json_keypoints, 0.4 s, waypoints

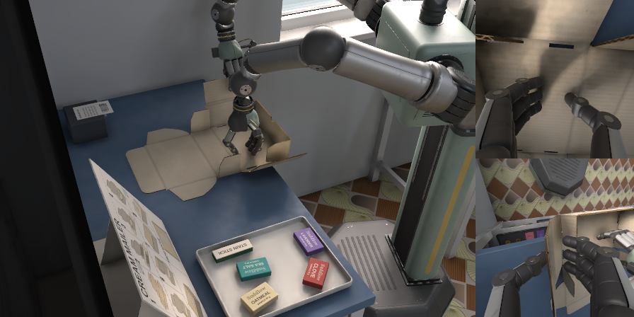R 547 -254 908, -13 36 -92, -29 88 38, 19, tips 0 -16 141, 23 20 144, 0 20 145, -23 20 145. L 545 -17 819, -1 0 -100, 95 30 -1, 33, tips 0 24 143, 23 -27 146, 0 -26 145, -23 -27 145. Base. Camera 717 1273 1820, -9 -78 -62, -99 11 1
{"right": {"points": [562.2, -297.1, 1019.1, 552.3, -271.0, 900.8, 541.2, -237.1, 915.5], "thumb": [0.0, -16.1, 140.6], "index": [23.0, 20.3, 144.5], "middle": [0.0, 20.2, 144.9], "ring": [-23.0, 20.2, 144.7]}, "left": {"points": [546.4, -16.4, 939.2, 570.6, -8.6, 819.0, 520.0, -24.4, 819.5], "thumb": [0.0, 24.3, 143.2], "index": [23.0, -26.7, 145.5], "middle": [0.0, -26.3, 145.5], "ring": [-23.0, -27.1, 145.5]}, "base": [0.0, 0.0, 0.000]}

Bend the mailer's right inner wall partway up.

{"right": {"points": [561.1, -240.7, 1031.2, 549.8, -208.9, 913.9, 537.3, -170.8, 934.0], "thumb": [0.0, -22.3, 145.2], "index": [23.0, 21.4, 146.1], "middle": [0.0, 19.5, 147.1], "ring": [-23.0, 19.6, 147.0]}, "left": {"points": [545.3, -15.9, 925.6, 571.9, -6.5, 805.4, 517.0, -24.0, 805.7], "thumb": [0.0, 28.5, 144.9], "index": [23.0, -26.6, 146.3], "middle": [0.0, -26.2, 146.2], "ring": [-23.0, -26.0, 146.2]}, "base": [0.5, 0.1, 0.000]}
